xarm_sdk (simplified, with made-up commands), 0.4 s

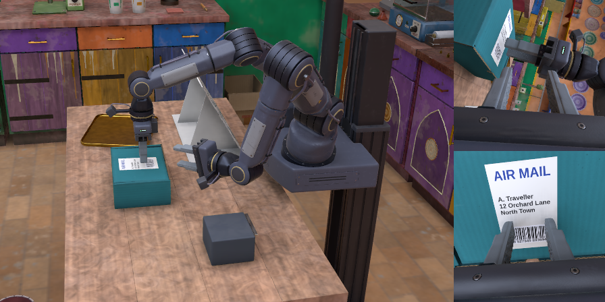R 546 59 105, 0 0 -100, 2 -100 0, 36. L 447 196 165, 69 -72 -14, 20 1 98, 41. Base. Camera 596 1724 923, -16 -89 -44, -99 17 2
right.set_servo_cartesian([545.8, 58.9, 104.9, -179.9, -0.1, 1.2])
right.set_gripper_position(281)
left.set_servo_cartesian([447.1, 196.4, 164.8, 97.9, 8.5, 45.0])
left.set_gripper_position(313)
base.move(0.0, 0.0, 0.0)

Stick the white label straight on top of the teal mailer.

right.set_servo_cartesian([519.6, 59.6, 90.6, -179.9, -0.1, 1.2])
right.set_gripper_position(280)
left.set_servo_cartesian([446.8, 196.4, 164.8, 97.8, 8.4, 45.0])
